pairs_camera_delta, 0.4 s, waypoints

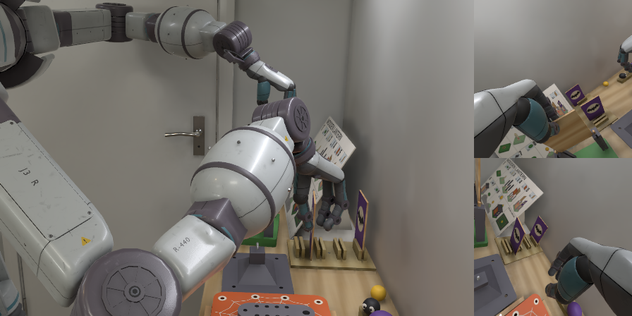R 165 130 1002, -2 96 27, 87 -12 48, 18, tips 21 39 153, 30 77 155, 6 77 155. L 111 -100 1317, 5 96 26, -99 1 12, 0, tips 21 -45 153, 30 -64 154, 6 -65 155. Base. Camera 1414, 2 -96 -27

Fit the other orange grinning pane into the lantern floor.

R: position x=+0 y=+0 z=+0 grip=+1 thumb thumb_x=+0 thumb_y=+0 thumb_z=+0 index index_x=+0 index_y=+0 index_z=+0 middle middle_x=+0 middle_y=+0 middle_z=+0 | L: position x=-5 y=+89 z=+26 rotation rx=-0.1 ry=+0.3 rz=-1.0 thumb thumb_x=+1 thumb_y=-16 thumb_z=-5 index index_x=-1 index_y=+11 index_z=-4 middle middle_x=+0 middle_y=+6 middle_z=-3 | base forward=+0 left=+0 turn_left=+0.0
